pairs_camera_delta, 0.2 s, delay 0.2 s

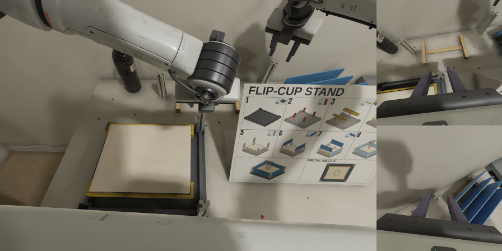R 335 -257 607, 30 17 94, 80 49 -34, 51. L 41 -67 497, 2 4 100, 100 2 -2, 50. Base. Head 3 56. Camera 1331, 0 -56 -83

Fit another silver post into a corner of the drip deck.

R: position x=+7 y=-8 z=+15 rotation rx=+2.0 ry=-1.4 rz=-3.9 | L: position x=+0 y=+0 z=+0 | head pan=+0.0 tilt=-0.1
